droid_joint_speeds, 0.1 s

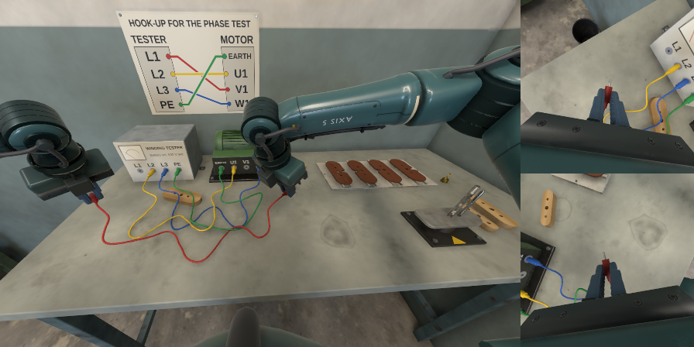R joints 116 20 -105 105 -85 96 -45, 441 -98 108, 24 -34 -91, -82 -58 0, 11. L joints 128 67 -120 117 -100 90 -89, 448 371 109, 29 30 -91, 71 -71 0, 11. Torso joints 248. Base. Head -4 35. Camera 117 -6 392, 81 -6 -58, -7 -100 0

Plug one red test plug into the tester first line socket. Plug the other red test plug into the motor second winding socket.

[-0.10, -0.19, 0.06, -0.30, -0.21, -0.19, -0.70, 1.00, -0.12, 0.02, 0.04, -0.19, -0.08, -0.38, -0.70, 1.00, 0.000, 0.000, 0.000, 0.00, 0.00, 0.00]
